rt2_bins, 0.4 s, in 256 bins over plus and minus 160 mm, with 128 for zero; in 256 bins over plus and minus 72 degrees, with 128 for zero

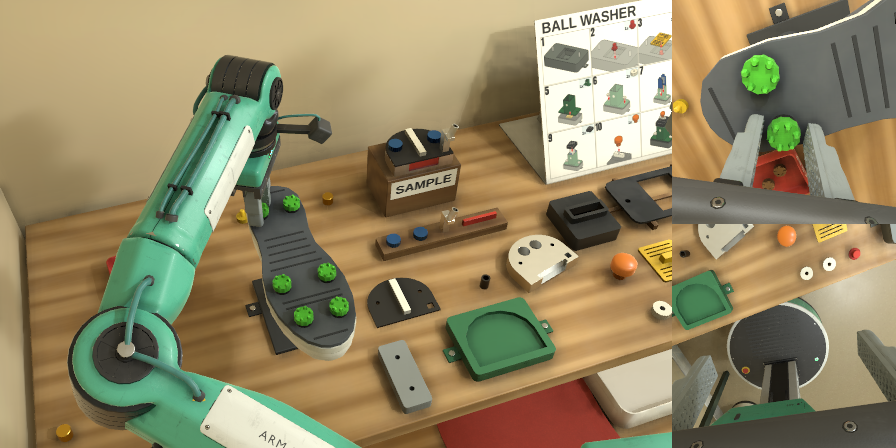R 486 -121 395, 0 0 -100, 0 -100 0, 110. L 598 445 205, 0 0 -100, -95 30 0, 32. Base. Camera -136 428 934, 68 -9 -72, -13 -99 0

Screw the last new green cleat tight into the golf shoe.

0 128 128 128 128 128 128 0 128 128 128 128 128 130 255 128 128 128
